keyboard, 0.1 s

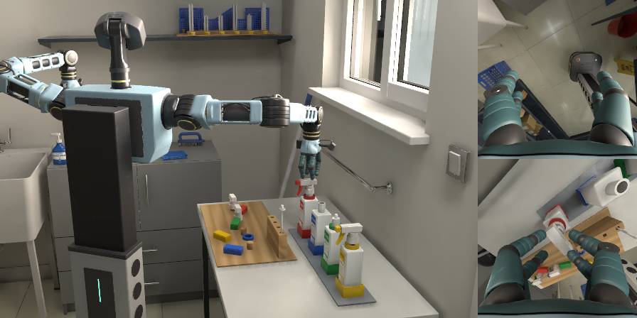R 259 585 1804, 0 100 0, -42 0 -91, 32, tips 19 -24 131, 19 24 131, -19 24 131, -19 -24 131. L -687 404 2081, 0 100 0, 95 0 -31, 112, tips 19 66 131, 19 -66 131, -19 -66 131, -19 66 131. Base. Camera 840, 0 28 96, 100 0 0

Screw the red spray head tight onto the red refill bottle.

R> f5 q8 x1
